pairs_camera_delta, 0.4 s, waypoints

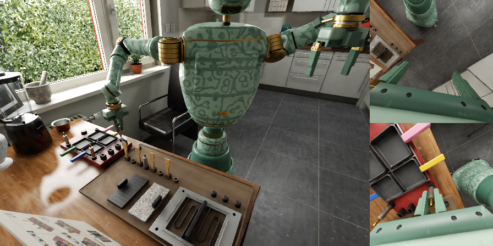R -340 31 948, 0 87 50, 71 -35 61, 15. L 445 -160 568, 0 87 49, 99 -5 10, 110. Base. Camera 595, 0 -87 -49

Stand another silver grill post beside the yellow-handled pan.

R: position x=+0 y=+10 z=+5 rotation rx=-0.2 ry=-0.6 rz=+0.1 grip=-15 | L: position x=+0 y=+0 z=+0 | base forward=+0 left=+0 turn_left=+0.0
